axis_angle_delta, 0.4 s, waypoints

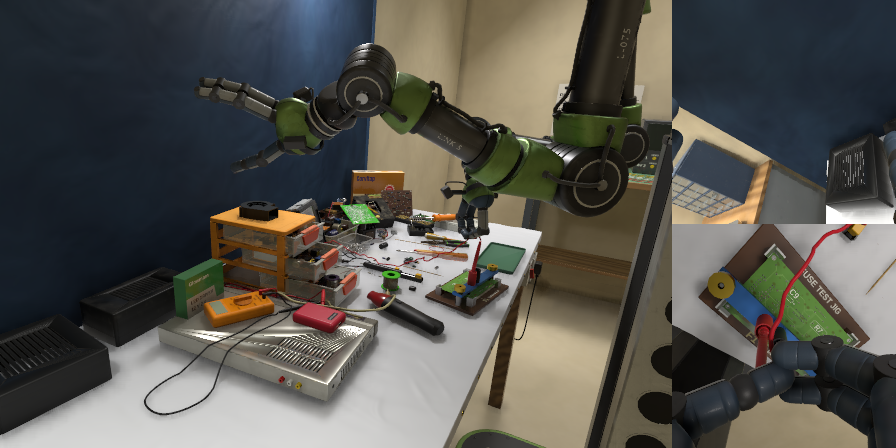R 265 -42 151, 4 -5 -100, 62 -78 7, 0, tips 0 -3 128, 12 2 130, -12 3 130. L 561 444 408, 93 35 -9, 12 -54 -83, 126, tips 0 75 145, 12 -74 147, -12 -74 147. Base. Camera 87 945 475, 46 -84 -30, -87 -49 3

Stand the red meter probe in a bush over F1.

right position: 0.1 0.0 -0.7; thumb: 0.0 1.1 -0.8; index: 0.0 -1.0 -0.6; middle: 0.0 -0.9 -0.6
left position: 0.0 0.0 0.0
base: 0.0 0.0 0.0
